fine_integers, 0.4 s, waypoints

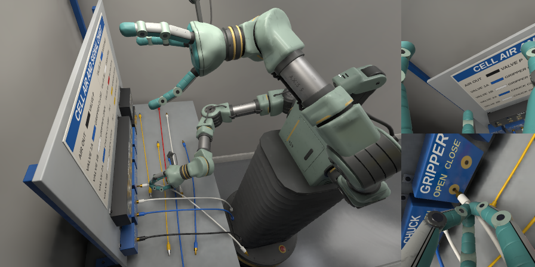R 689 -47 929, 85 -11 -51, -51 6 -86, 0, tips 0 -2 147, 6 5 149, -7 5 149. L 655 41 1536, 98 0 -17, 0 -100 0, 142, tips 0 82 147, 71 -41 147, -71 -41 147. Base. Camera 639 403 1732, -19 -65 -74, -98 20 8
68938,-4655,92854,-15116,17069,-9759,0,0,-175,14666,578,483,14871,-652,451,14871,65460,4148,153581,-24052,28,-20168,14210,0,8200,14657,7106,-4103,14655,-7107,-4103,14654,0,0,0

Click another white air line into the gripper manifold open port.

69700,-4703,92976,-15108,17056,-9773,6669,0,3517,11357,-3874,-2222,9283,3839,-2211,9455,65414,4154,153598,-24050,45,-20152,14210,0,8202,14656,7110,-4105,14652,-7108,-4104,14653,2,2,0
